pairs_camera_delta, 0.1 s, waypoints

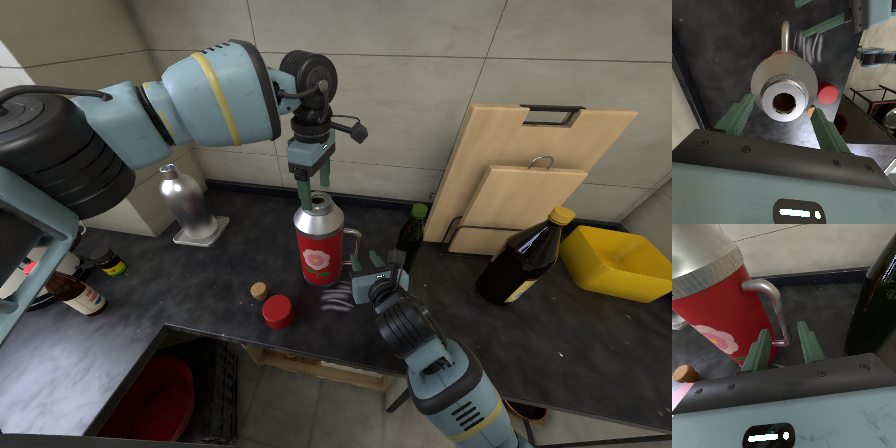R 67 84 549, -21 -40 89, 98 -15 16, 38. L -42 -69 485, 0 73 69, -37 64 -68, 81. Base. Head 3 43. Camera 568, 0 -73 -68

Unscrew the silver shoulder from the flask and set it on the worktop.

R: position x=-13 y=-12 z=+40 | L: position x=+0 y=+14 z=+13 rotation rx=+0.0 ry=+0.0 rz=+0.3 | base forward=+0 left=+0 turn_left=+0.0 | head pan=-0.1 tilt=+0.0
